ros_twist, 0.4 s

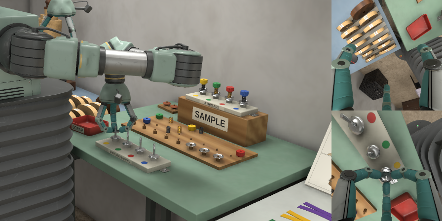R 346 -128 46, -6 -10 -99, -50 86 -6, 24, tips 0 -22 132, 17 9 133, -17 9 132. L 382 232 260, 0 0 -100, 0 -100 0, 142, tips 0 82 147, 71 -41 147, -71 -41 147. Base. Camera -494 -1268 559, 64 70 -30, 75 -66 4

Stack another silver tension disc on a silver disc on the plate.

right_twist: {linear: {x: 0.000, y: -0.001, z: -0.008}, angular: {x: 0.06, y: -0.04, z: 0.00}}
right_gripper: {position: 0.009}
right_thumb: {thumb_x: 0.000, thumb_y: 0.000, thumb_z: 0.000}
right_index: {index_x: 0.000, index_y: 0.000, index_z: 0.000}
right_middle: {middle_x: 0.000, middle_y: 0.000, middle_z: 0.000}
left_twist: {linear: {x: 0.000, y: 0.000, z: 0.000}, angular: {x: 0.00, y: 0.00, z: 0.00}}
left_gripper: {position: 0.142}
left_thumb: {thumb_x: 0.000, thumb_y: 0.000, thumb_z: 0.000}
left_index: {index_x: 0.000, index_y: 0.000, index_z: 0.000}
left_middle: {middle_x: 0.000, middle_y: 0.000, middle_z: 0.000}
cmd_vel: {linear: {x: 0.000, y: 0.000}, angular: {z: 0.000}}
